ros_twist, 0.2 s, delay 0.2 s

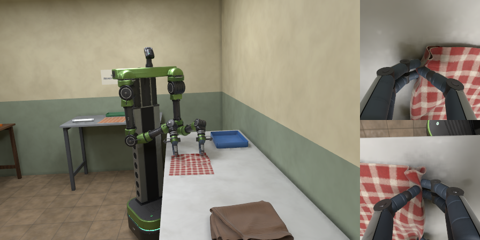R 366 8 25, 9 2 -100, -89 46 -7, 0, tips 0 -8 142, 12 9 145, -12 9 145. L 474 177 24, 6 -4 -100, 85 -53 7, 0, tips 0 4 141, 12 -7 144, -12 -7 144. Base. Camera 1992 -1003 709, -82 53 -21, 55 83 -4

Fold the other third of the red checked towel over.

right_twist: {linear: {x: -0.010, y: 0.007, z: 0.000}, angular: {x: 0.00, y: 0.00, z: 0.00}}
right_gripper: {position: 0.008}
right_thumb: {thumb_x: 0.000, thumb_y: -0.106, thumb_z: 0.045}
right_index: {index_x: 0.000, index_y: 0.085, index_z: 0.030}
right_middle: {middle_x: 0.000, middle_y: 0.091, middle_z: 0.031}
left_twist: {linear: {x: -0.001, y: 0.005, z: 0.004}, angular: {x: 0.00, y: 0.00, z: 0.00}}
left_gripper: {position: 0.009}
left_thumb: {thumb_x: 0.000, thumb_y: 0.097, thumb_z: 0.037}
left_index: {index_x: 0.000, index_y: -0.080, index_z: 0.027}
left_middle: {middle_x: 0.000, middle_y: -0.081, middle_z: 0.028}
cmd_vel: {linear: {x: 0.000, y: 0.000}, angular: {z: 0.00}}
